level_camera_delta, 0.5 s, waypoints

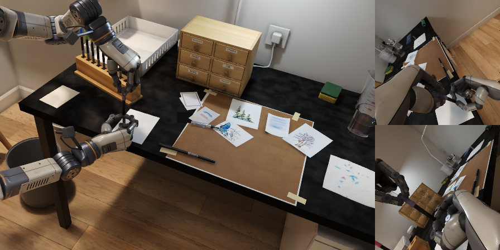R -114 635 777, 14 -9 99, 99 -7 -14, 0, tips 17 35 107, 19 53 108, 7 45 62, -10 43 56, -22 42 51. L -118 541 772, 1 100 0, -95 1 31, 1, tips 16 -37 125, 24 -54 125, 7 -53 126, -10 -40 59, -21 -40 54. Camera 712, 7 64 76, 99 -11 0

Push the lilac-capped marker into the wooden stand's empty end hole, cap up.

R500501500t499505498i501495497m500500500r500499500l501500500 L500495500500500500499t499489496i499503499m499507496r499498498l500498498
